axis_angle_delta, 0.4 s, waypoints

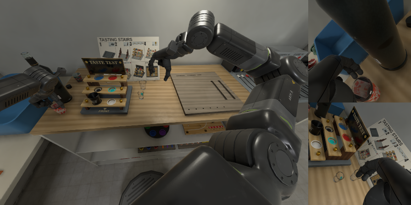R 400 -301 234, 8 2 -100, 96 26 9, 61, tips 14 9 124, 24 85 126, 6 85 125, -10 40 66, -21 39 60. L 670 178 60, 0 0 -100, -69 -72 0, 60, tips 15 -9 125, 24 -85 126, 6 -84 125, -10 -40 66, -22 -39 59. Base. Head -34 46. Camera 81 -47 495, 54 -39 -74, -57 -82 3

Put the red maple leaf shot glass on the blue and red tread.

right position: 0.0 0.0 0.0; rotation: 0.11 -0.17 0.98 0.5; gripper: 6.2; thumb: 0.0 -0.1 0.0; index: 0.0 0.0 0.0; middle: 0.0 0.0 0.0; ring: 0.0 0.0 0.0; little: 0.0 0.0 -0.1
left position: 0.0 0.0 0.0; gripper: 4.8; thumb: 0.0 -0.5 0.0; index: 0.0 0.9 0.0; middle: 0.0 0.9 0.0; ring: 0.0 0.0 0.0; little: 0.0 0.0 0.0
base: 0.0 0.0 0.0
head: 0.1 0.0
